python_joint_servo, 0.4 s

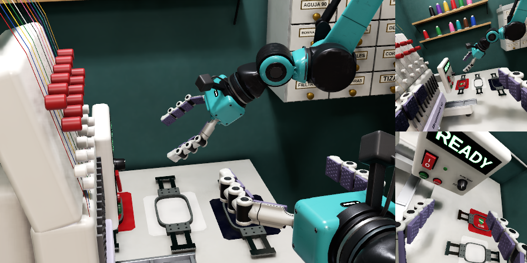R joints 14 35 153 -6 38 159, 660 -351 1109, 74 -26 -62, 0 -93 38, 90. L joints 20 44 137 86 103 87, 598 119 1266, 12 -99 -7, -99 -12 -4, 116. Torso joints 321. Camera 773 597 1533, -16 -90 -40, -98 18 -1
right.servo_j([0.243, 0.604, 2.668, -0.111, 0.668, 2.783])
right.gripper.move(0.090)
left.servo_j([0.347, 0.760, 2.384, 1.499, 1.796, 1.511])
left.gripper.move(0.116)
torso.move(0.321)

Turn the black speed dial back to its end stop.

right.servo_j([0.240, 0.571, 2.667, -0.114, 0.668, 2.787])
